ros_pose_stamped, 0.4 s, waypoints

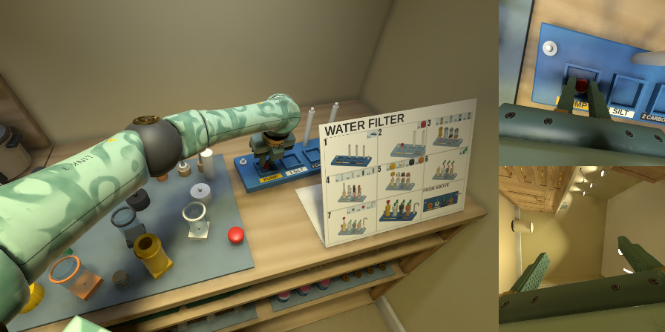R -191 -203 744, -79 54 29, 0 -47 88, 110. L 635 149 923, 21 17 -96, 63 -78 0, 20. Base. Camera 127 27 1425, 67 23 -71, 33 -94 0
right_pose: {position: {x: -0.1907, y: -0.2034, z: 0.7443}, orientation: {x: 0.377, y: -0.461, z: -0.771, w: 0.225}}
right_gripper: {position: 0.1100}
left_pose: {position: {x: 0.6354, y: 0.1487, z: 0.9233}, orientation: {x: -0.933, y: -0.331, z: -0.131, w: 0.045}}
left_gripper: {position: 0.0202}
base: {forward: 0.0000, left: 0.0000, turn_left: 0.000}

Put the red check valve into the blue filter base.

right_pose: {position: {x: -0.1907, y: -0.2033, z: 0.7443}, orientation: {x: 0.377, y: -0.461, z: -0.771, w: 0.225}}
left_pose: {position: {x: 0.6356, y: 0.1483, z: 0.9147}, orientation: {x: -0.933, y: -0.331, z: -0.131, w: 0.045}}
left_gripper: {position: 0.0140}
base: {forward: -0.0001, left: 0.0000, turn_left: 0.000}
